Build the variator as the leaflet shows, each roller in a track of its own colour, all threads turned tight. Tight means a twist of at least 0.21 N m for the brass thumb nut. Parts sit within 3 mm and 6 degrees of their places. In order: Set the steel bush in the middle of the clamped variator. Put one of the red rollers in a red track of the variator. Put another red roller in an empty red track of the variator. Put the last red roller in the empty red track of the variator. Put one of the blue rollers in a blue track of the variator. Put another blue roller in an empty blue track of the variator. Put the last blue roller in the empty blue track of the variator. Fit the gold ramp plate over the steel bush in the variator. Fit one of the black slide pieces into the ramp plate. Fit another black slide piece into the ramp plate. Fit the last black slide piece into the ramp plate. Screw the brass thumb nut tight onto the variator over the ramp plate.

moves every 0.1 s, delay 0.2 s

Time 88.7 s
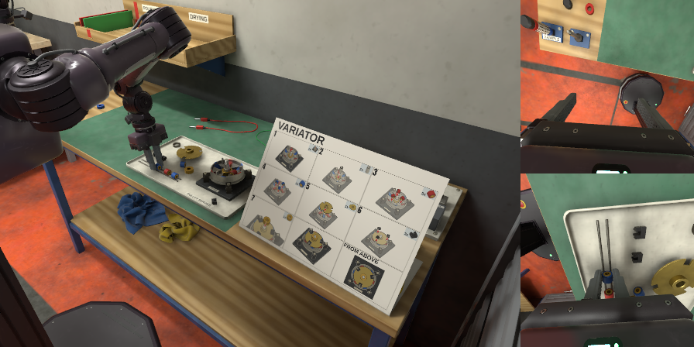C534 R414667497514598489560500580019e445554460 L299603545500600500586500449110e259519482

hold
hold
R500499499
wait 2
R500495499
R500487499
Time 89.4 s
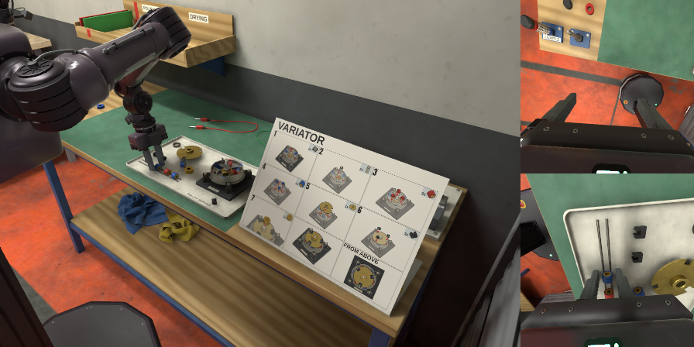C534 R415667497514598489560500580029e445554460 L299603545500600500586500449110e259519482

R501484498501505500493
R503486496502513501500
R506491494502524502500
R508493493503536503500
R509495492504543502500
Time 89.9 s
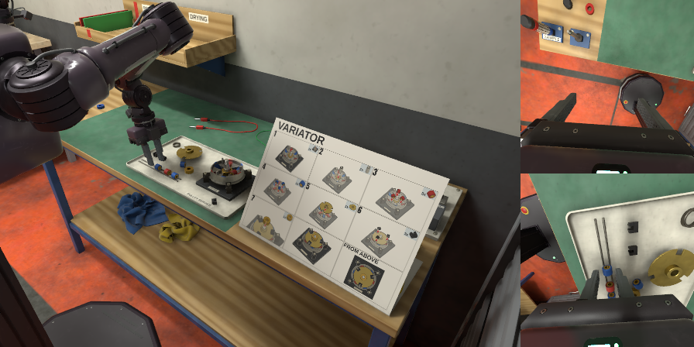C534 R415661497513599489567500574029e447551458 L299603545500600500586500449110e259519482

R509496491505545501500
R509496492505546501500
R510496492505546500500e523507478
R511498492505544499500e517506481
R511500493505540499500e513507484
